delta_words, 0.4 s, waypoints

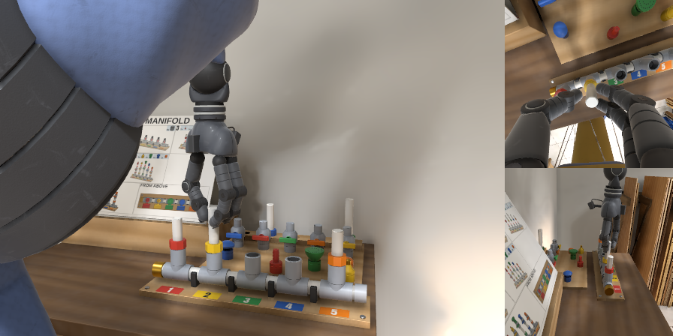R -79 188 733, 0 100 0, 78 0 -63, 22, tips 0 -23 177, 15 21 178, -15 22 178. Camera 1168, 0 14 99, 100 1 0

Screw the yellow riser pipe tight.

R near 3 ccw 43 close 1t500500500i500500500m500500500
